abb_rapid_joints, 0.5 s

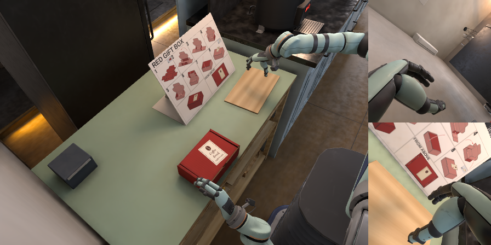R joints 42 68 -34 106 67 -84 67, 548 -348 103, 0 -14 -99, 100 -3 0, 70, tips 13 -2 105, 18 80 105, 4 80 105. L joints -6 39 -29 122 -89 -59 138, 432 247 140, 99 3 -17, -16 -5 -99, 40, tips 12 -13 105, 18 -65 105, 4 -65 105. Torso joints 221. Base. Camera 233 505 853, 42 -46 -78, -80 -60 -7
T_ROB_R: MoveAbsJ [41.9,68.1,-33.9,106.1,67.5,-83.6,67.3], vmax, fine, tool0;
T_ROB_R: g_MoveTo 69.7;
T_ROB_R: Set_thumb [12.9,-2.0,104.8];
T_ROB_R: Set_index [17.7,80.3,105.2];
T_ROB_R: Set_middle [3.5,80.3,105.3];
T_ROB_L: MoveAbsJ [-6.1,38.7,-28.6,121.7,-89.3,-58.6,138.2], vmax, fine, tool0;
T_ROB_L: g_MoveTo 39.6;
T_ROB_L: Set_thumb [12.2,-13.0,104.8];
T_ROB_L: Set_index [18.2,-65.1,105.2];
T_ROB_L: Set_middle [3.6,-65.3,105.2];
Set_torso [221.2];
Set_base [0.0,0.0,0.0];

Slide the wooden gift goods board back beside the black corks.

T_ROB_R: MoveAbsJ [34.7,72.6,-30.9,89.7,67.5,-62.3,40.9], vmax, fine, tool0;
T_ROB_R: g_MoveTo 69.9;
T_ROB_R: Set_thumb [13.0,-2.2,104.7];
T_ROB_R: Set_index [17.7,80.3,105.1];
T_ROB_L: MoveAbsJ [-6.1,38.6,-28.6,121.6,-89.2,-58.6,138.1], vmax, fine, tool0;
T_ROB_L: g_MoveTo 39.5;
T_ROB_L: Set_thumb [12.4,-13.1,104.8];
T_ROB_L: Set_index [18.2,-65.2,105.2];
T_ROB_L: Set_middle [3.0,-64.6,105.2];
